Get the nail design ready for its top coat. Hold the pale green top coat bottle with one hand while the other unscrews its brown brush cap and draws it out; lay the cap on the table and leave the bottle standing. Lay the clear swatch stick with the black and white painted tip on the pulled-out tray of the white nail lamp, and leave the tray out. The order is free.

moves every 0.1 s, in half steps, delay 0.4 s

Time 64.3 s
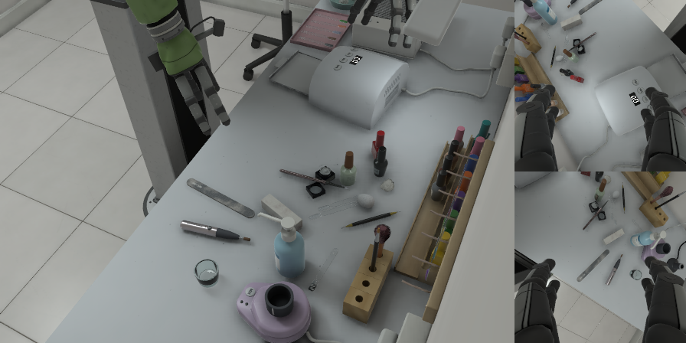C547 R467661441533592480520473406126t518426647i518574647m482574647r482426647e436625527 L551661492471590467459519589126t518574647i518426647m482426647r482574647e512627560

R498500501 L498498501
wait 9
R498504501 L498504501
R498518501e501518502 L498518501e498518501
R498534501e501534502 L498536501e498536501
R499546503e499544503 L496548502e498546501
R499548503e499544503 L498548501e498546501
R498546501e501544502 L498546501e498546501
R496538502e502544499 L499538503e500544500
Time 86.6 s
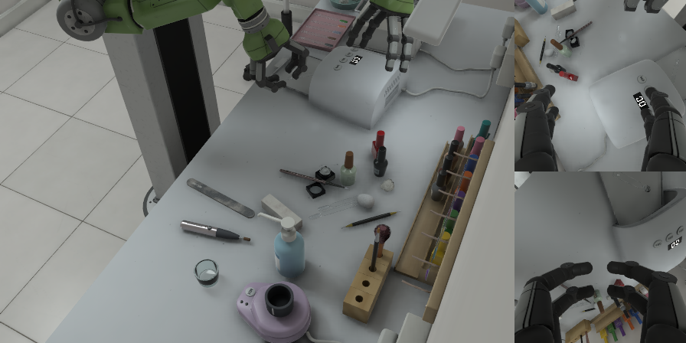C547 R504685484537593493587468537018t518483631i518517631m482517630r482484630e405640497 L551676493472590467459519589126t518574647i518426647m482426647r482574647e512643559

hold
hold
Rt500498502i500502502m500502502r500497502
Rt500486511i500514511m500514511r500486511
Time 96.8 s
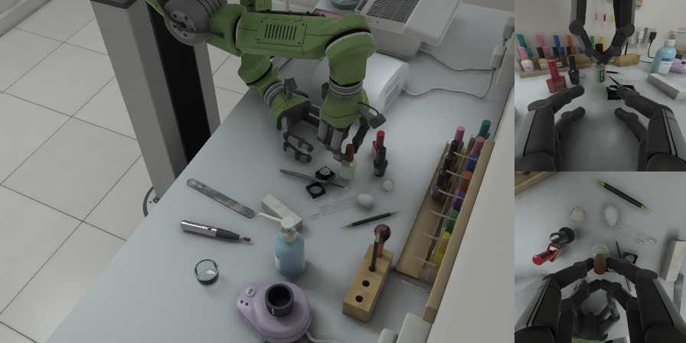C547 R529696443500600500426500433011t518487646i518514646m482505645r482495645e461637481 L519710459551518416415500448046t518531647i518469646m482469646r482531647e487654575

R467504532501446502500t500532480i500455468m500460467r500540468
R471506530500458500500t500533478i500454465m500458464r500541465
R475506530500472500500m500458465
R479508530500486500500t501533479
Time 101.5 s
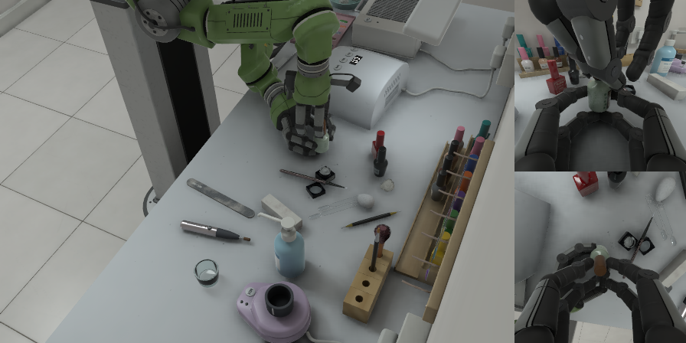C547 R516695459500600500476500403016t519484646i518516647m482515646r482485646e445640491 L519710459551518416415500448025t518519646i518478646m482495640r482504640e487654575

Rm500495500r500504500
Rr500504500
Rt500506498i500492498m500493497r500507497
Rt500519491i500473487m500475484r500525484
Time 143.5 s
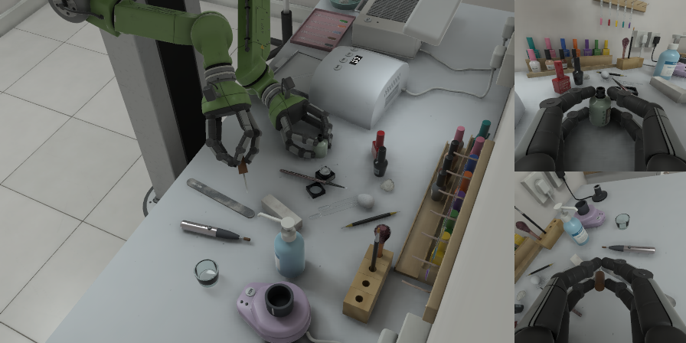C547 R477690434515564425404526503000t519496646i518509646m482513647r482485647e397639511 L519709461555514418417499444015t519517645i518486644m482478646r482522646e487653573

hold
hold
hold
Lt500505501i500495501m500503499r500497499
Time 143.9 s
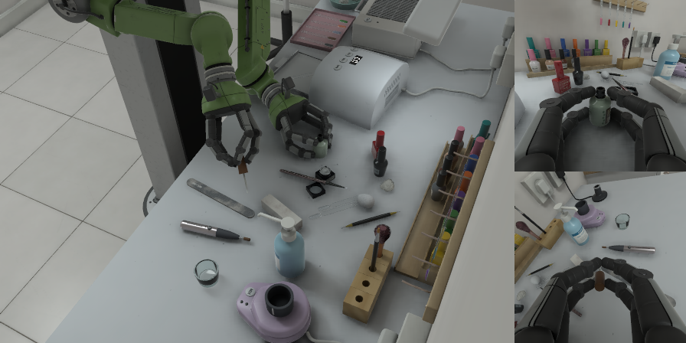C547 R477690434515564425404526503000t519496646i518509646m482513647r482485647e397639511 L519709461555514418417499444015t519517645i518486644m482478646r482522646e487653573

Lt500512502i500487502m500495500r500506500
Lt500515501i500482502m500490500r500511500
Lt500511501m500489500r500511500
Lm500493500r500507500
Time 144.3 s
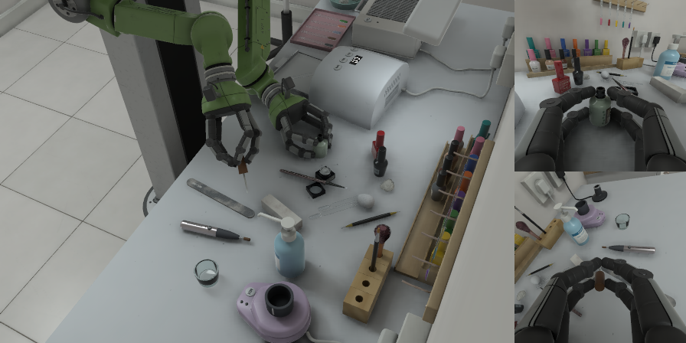C547 R477690434515564425404526503000t519496646i518509646m482513647r482485647e397639511 L519709461555514418417499444015t519517645i518486644m482478646r482522646e487653573

hold
hold
hold
hold
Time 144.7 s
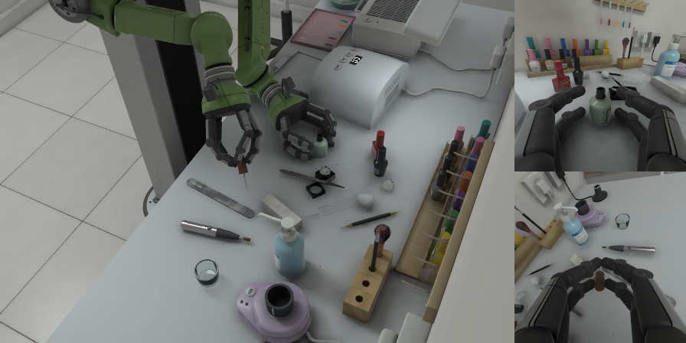C547 R477690434515564425404526503000t519496646i518509646m482513647r482485647e397639511 L519710461555514418417500444047t519532646i518469646m482468646r482532646e487653573

L502496499507500505500
L502492499516502510500
L504488498519502511500
L502488499519502511500
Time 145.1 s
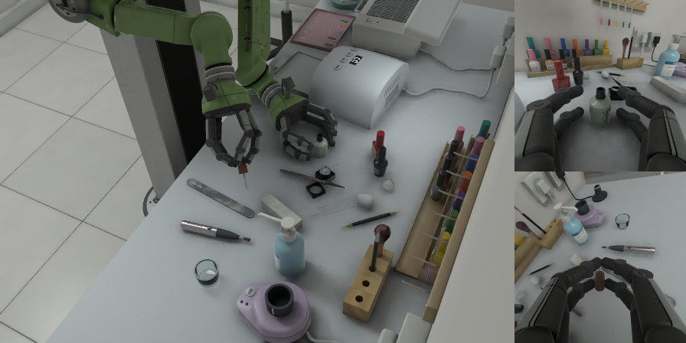C547 R477690434515564425404526503000t519496646i518509646m482513647r482485647e397639511 L519709461555514418417499444049t519532647i518467646m482467646r482533646e487653573

L503488496517502512500
L503488496517500512500
R500500500 L503488496517500512500
L502490499517500512500
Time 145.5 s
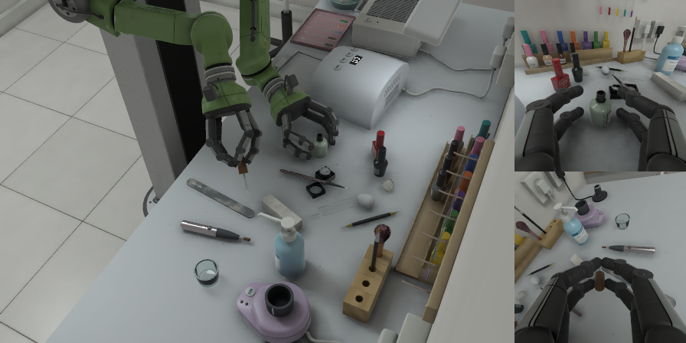C547 R477690434515564425404526503000t519496646i518509646m482513647r482485647e397639511 L519709461554524419417500445049t519532647i518467646m482467646r482533646e487653577

L504490498518502513500
L503490496521502514500
L503488496523500515500
L503486496526500516500t500497500i500502500m500502500r500498500
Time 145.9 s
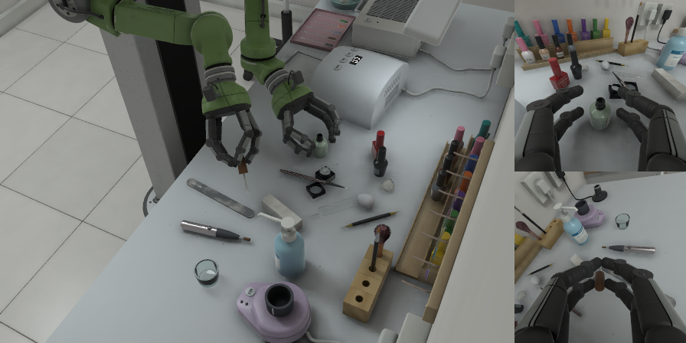C547 R477690434515564425404526503000t519496646i518509646m482513647r482485647e397639511 L520706460550540423416500445049t519532647i518467646m482467646r482533646e487651578

L504486494529502517500t500495500i500505500m500504500r500495500
L504488494529502517500t500495500m500504500
L504488494529502517500t500496500i500505500m500505500r500495500
L504486496529502517500t500499500i500501500m500501500r500499500
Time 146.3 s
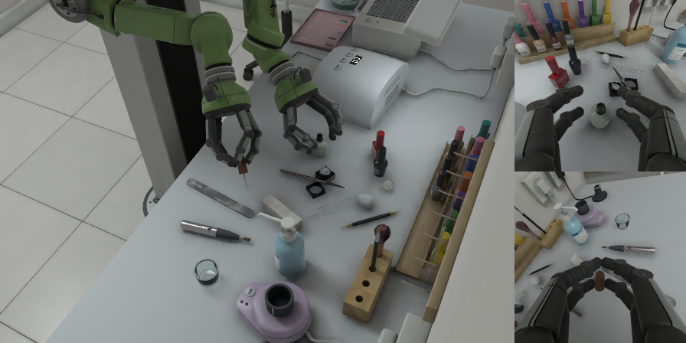C547 R477690434515564425404526503000t519496646i518509646m482513647r482485647e397639511 L520705459545556430416500446049t519532647i518467646m482467646r482533646e488647577

L502486495528502520500t500495499i500506499m500506499r500494499
L504486494527502518500t500499500i500501500m500502500r500498500
L501492497517500512500t500497500i500503500m500503500r500496500
L503496501506500504500t500502501i500499501m500500501r500501501
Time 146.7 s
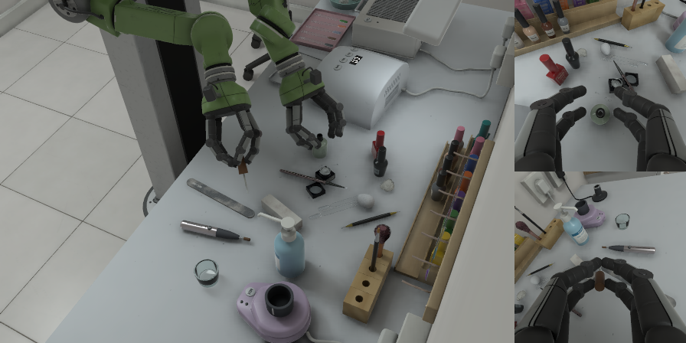C547 R477690434515564425404526503000t519496646i518509646m482513647r482485647e397639511 L521703458536574443415500447038t519527647i518473646m482471646r482528646e488642570

Lt500501500
Lt500502500r500501500
Lt500496500i500503500m500503500r500497500
L498500501t500495500i500505500m500505500r500495500
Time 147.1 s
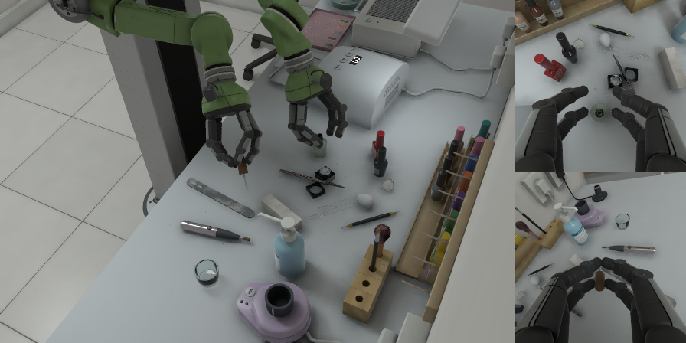C547 R477690434515564425404526503000t519496646i518509646m482513647r482485647e397639511 L521701458527585455415499447033t519524647i518475646m482474646r482525646e491638562

Lt500495500i500505500m500505500r500495500
Lt500495500i500505500m500505500r500495500
Lt500495500i500505500m500505500r500495500
Lt500495500i500505500m500505500r500495500
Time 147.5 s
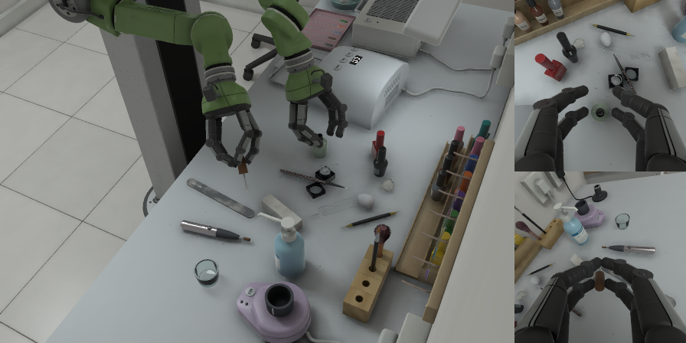C547 R477690434515564425404526503000t519496646i518509646m482513647r482485647e397639511 L521701458528585455415500448032t519524647i518476647m482475647r482525647e491638561

Lt500495500i500505500m500505500r500495500
Lt500495500i500505500m500505500r500495500
Lt500495500i500505500m500505500r500495500
Lt500495500i500506500m500505500r500495500
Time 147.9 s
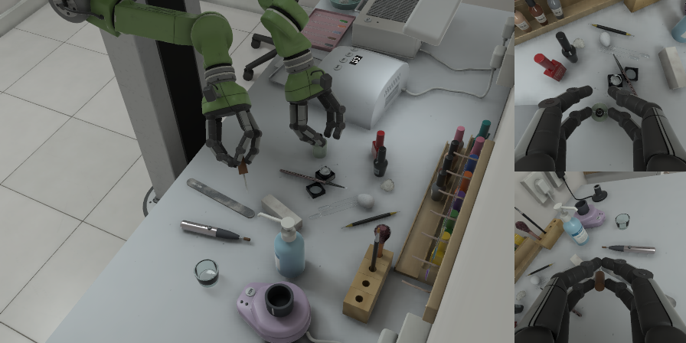C547 R477690434515564425404526503000t519496646i518509646m482513647r482485647e397639511 L521701457528585455415500448019t519517647i518482647m482481647r482519647e491638561

Lt500495500i500506500m500503500r500495500
Lt500495500i500506500m500501500r500500499
Lt500495500i500506500m500500499r500500499
Lt500498499i500504498m500507498r500493498
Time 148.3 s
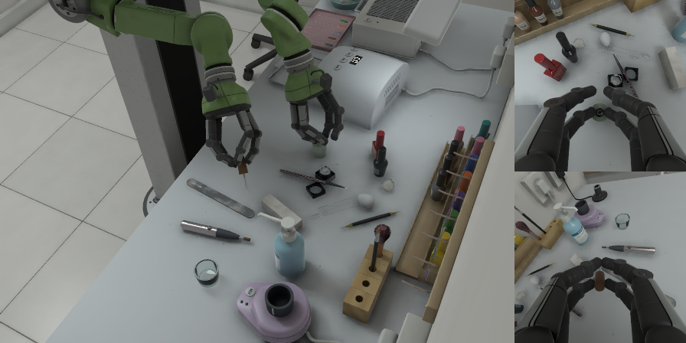C547 R477690434515564425404526503000t519496646i518509646m482513647r482485647e397639511 L521701458528585455415500448008t519511647i518487647m482486647r482513647e491638561

Lt500495497i500508495m500512495r500488496
Lt500498498i500504497m500508498r500492498
hold
hold
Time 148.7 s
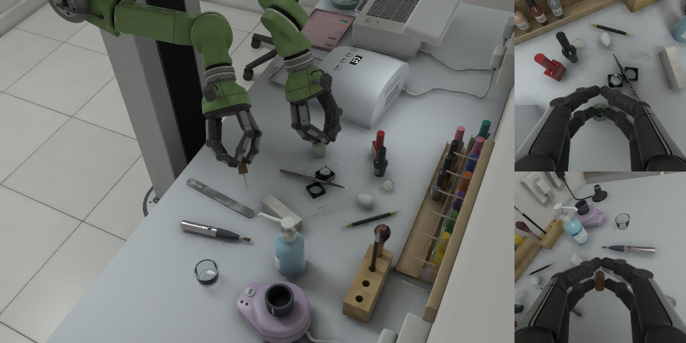C547 R477690434515564425404526503000t519496646i518509646m482513647r482485647e397639511 L521701458528585455415500448000t519506647i518493648m482487647r482513647e491638561

L501486502
L501468502m500507497
L502456499
L502456499
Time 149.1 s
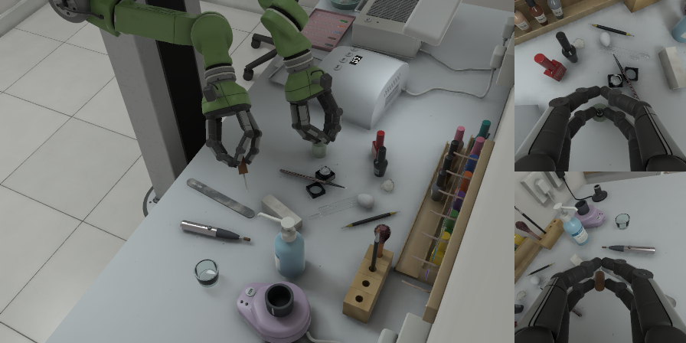C547 R477690434515564425404526503000t519496646i518509646m482513647r482485647e397639511 L521701458528585455415500448000t519506646i518493646m482488647r482512647e491638561

R508506512497490508500 L512466485502498499500
R519516524495476521500 L527480464
R527524531493468530500 L539492444
R530528532494466532500 L545498435
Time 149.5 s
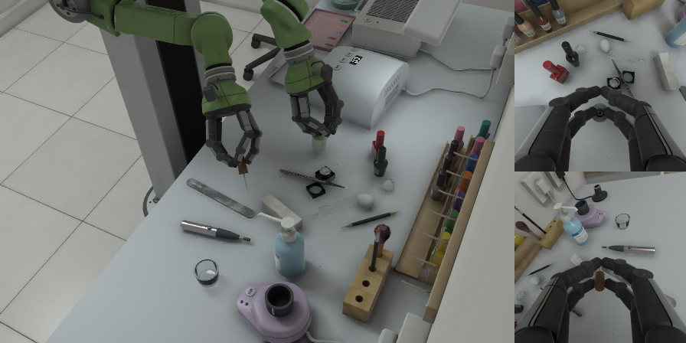C547 R477690434515564425404526503000t519496646i518509646m482513647r482485647e397639511 L521694457528585454415500448000t519506646i518493646m482488647r482512647e490637562

R524528526495474525500 L545500437
R513528518496484515500 L539504444
R505528511499492507500 L525514465
R500526509 L511526486
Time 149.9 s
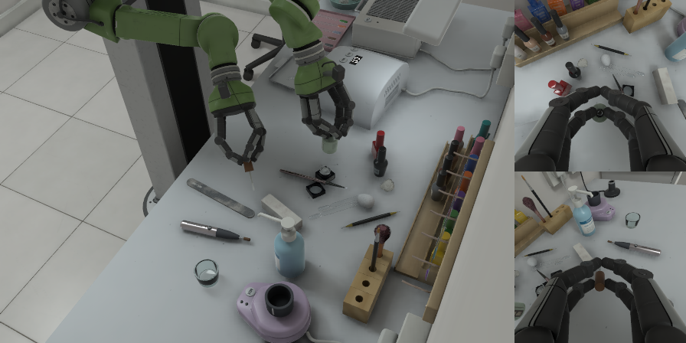C547 R481693439518564425402511485000t519496646i518509646m482513647r482485647e396640505 L527691449528585455415500447000t519506646i518493646m482488647r482512647e493635554

R497524513 L503534501
R496522513 L499534503
R496522513 L499528503
R497522513 L499518503
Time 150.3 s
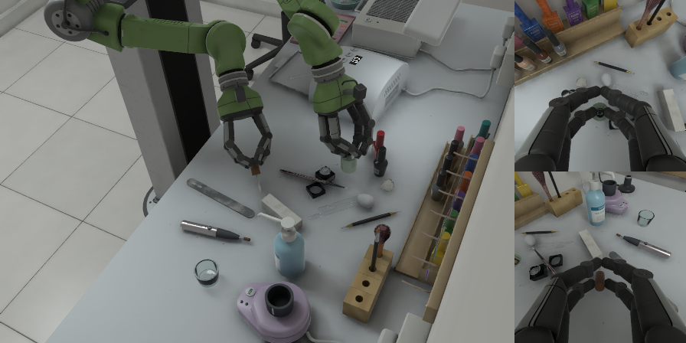C547 R484700442519564426403500475000t519496646i518509646m482513647r482485647e397641498 L534694438528585456415500447000t519506646i518493646m482488647r482512647e497632541

R498520510 L499510503
R497520508
R497516508
R498514505
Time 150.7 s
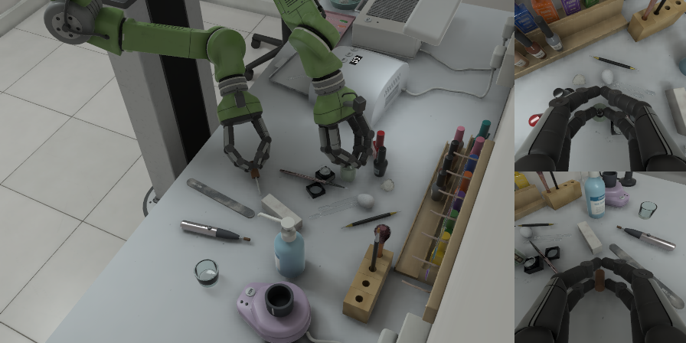C547 R483705444520564426403500475000t519496646i518509646m482513647r482485647e398642496 L534700438528585456415500447000t519506646i518493646m482488647r482512647e498633540

R499508503
hold
hold
hold
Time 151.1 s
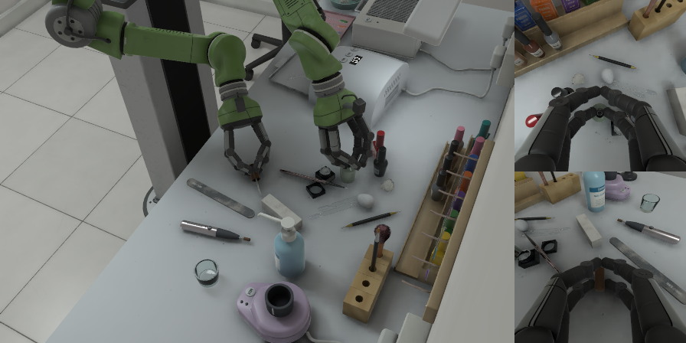C547 R483709445520564426403500475000t519496646i518509646m482513647r482485646e398642494 L534701438528585455415500447000t519506646i518493646m482488647r482512647e498633540

Rt500499499i500499499m500496498r500503499 Lt500501499i500501499m500504498r500495498
Rt500490500i500507500m500503499r500498499 Lt500508500i500493500m500498499r500502499
Rt500482501i500514501m500509500r500494500 Lt500514501i500487501m500492500r500508500
Rt500483501i500515501m500510500r500493500 Lt500513501i500486501m500491500r500510500
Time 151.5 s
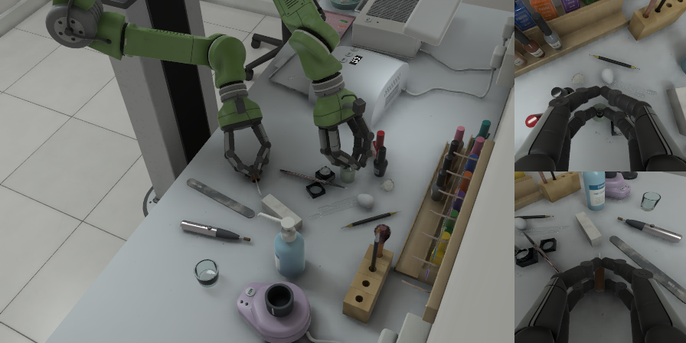C547 R483710445520564426403500475000t519496646i518509646m482513647r482485646e398642494 L534701438528585455415500447000t519506646i518493646m482488647r482512647e498633540

Ri500510500 Lm500492500
Ri500504500 Lm500496500
Lt500501500
Rt500501500
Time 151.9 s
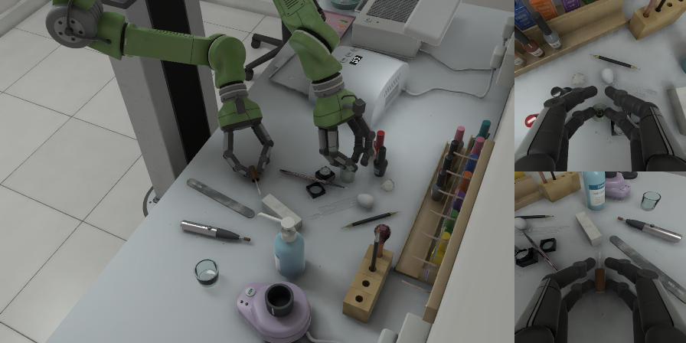C547 R483710445520564426403500475019t519483647i518517647m482518646r482481646e398642494 L534701438528585455415500447015t519517647i518485646m482483647r482516647e498633540

Ri500499500
hold
hold
hold
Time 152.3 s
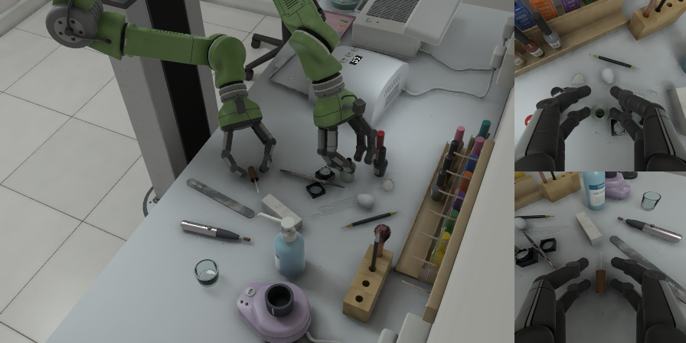C547 R483710445520564426403500475032t519476647i518524647m482523646r482477646e398642494 L534701438528585455415500447027t519522647i518479647m482478647r482522647e498633540

R499488503501502497500 L498484505
R499476503500504496500 L497470508
R499468503500504496500 L496462509
R498468501502506495500 L496462509
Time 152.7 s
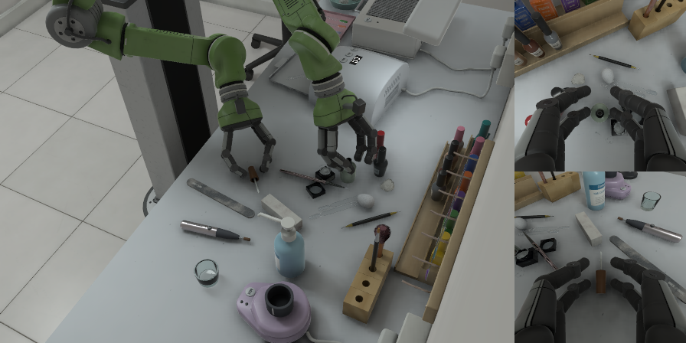C547 R483710445520564426403500475030t519477647i518523647m482523646r482477646e398642494 L534701438528585455415500447027t519522647i518478647m482478647r482522647e498633540

R497464495502510490500 L495460512
R491462487503514487500 L492458520
R487458478503518483500 L490454534
R484454472504522480500 L488450547
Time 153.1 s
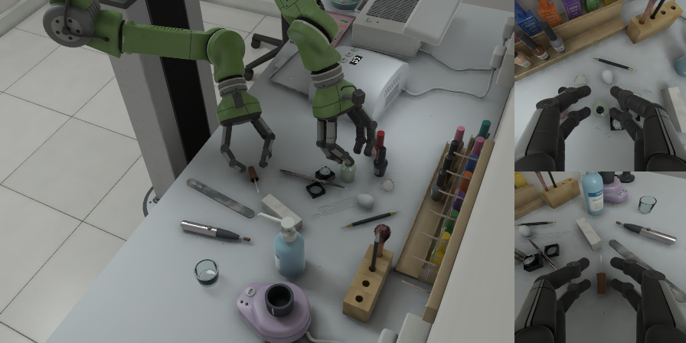C547 R483705445520564426403503477030t519477647i518523647m482523646r482477646e397642494 L533696440528585455415500447027t519522647i518478647m482478647r482522647e497633542

R483454471503522479500 L486448552
R483454471503522479500 L484448553
R483458471504522480500 L483450551
R484460472504520480500 L486452547
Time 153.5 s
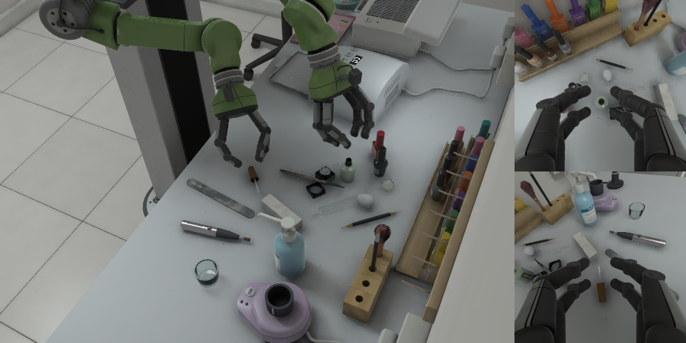C547 R481697441518564426402514488030t519477647i518523647m482523646r482477646e395640498 L532687444528585455415500447027t519522647i518478647m482478647r482522647e496632546

R491474482503512487500 L492470529
L496490511
L499500503
R500500500
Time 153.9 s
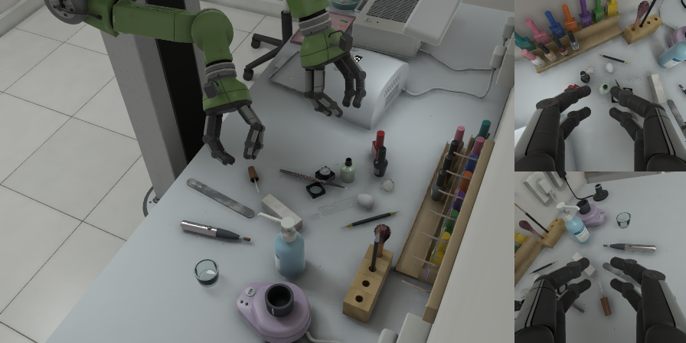C547 R477688435516564425404529504030t519477647i518523647m482523646r482477646e396638509 L528676455528585455415500447027t519522647i518478647m482478647r482522647e493632557

hold
hold
hold
hold
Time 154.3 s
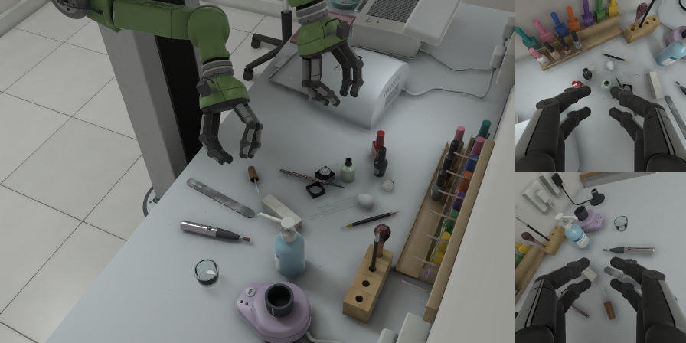C547 R476686433516564425406532508030t519477647i518523647m482523646r482477646e397638513 L528673458528585455415500447027t519522647i518478647m482478647r482522647e492632560

hold
hold
hold
hold
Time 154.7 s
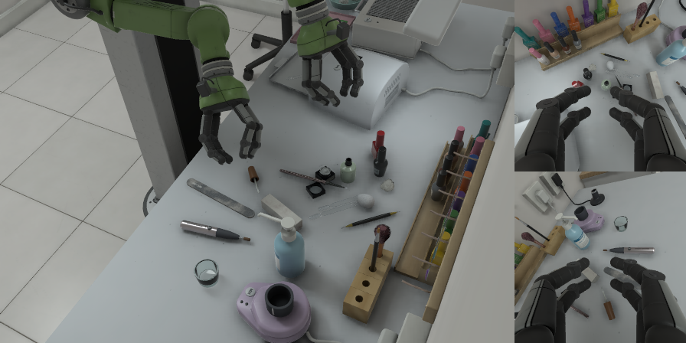C547 R476686433516564425406532508030t519477647i518523647m482523646r482477646e397638513 L528673458528585455415500447027t519522647i518478647m482478647r482522647e492632560

hold
hold
hold
hold
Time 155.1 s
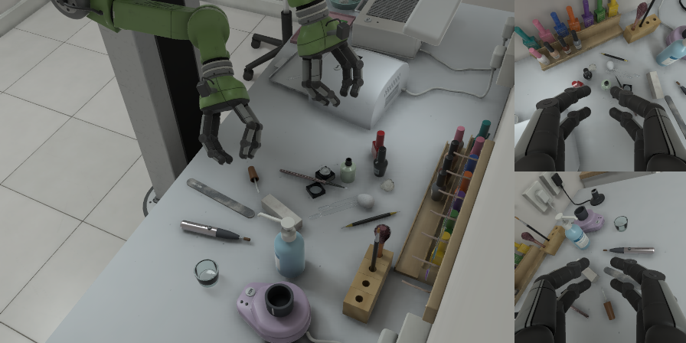C547 R476686433516564425406532508030t519477647i518523647m482523646r482477646e397638513 L528673458528585455415500447027t519522647i518478647m482478647r482522647e492632560

hold
hold
hold
hold
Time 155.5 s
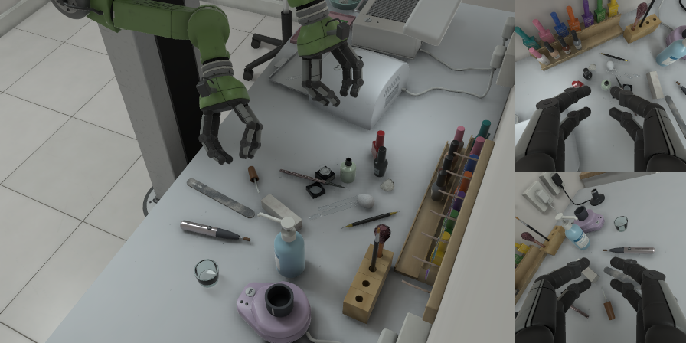C547 R476686433516564425406532508030t519477647i518523647m482523646r482477646e397638513 L528673458528585455415500447027t519522647i518478647m482478647r482522647e492632560

done
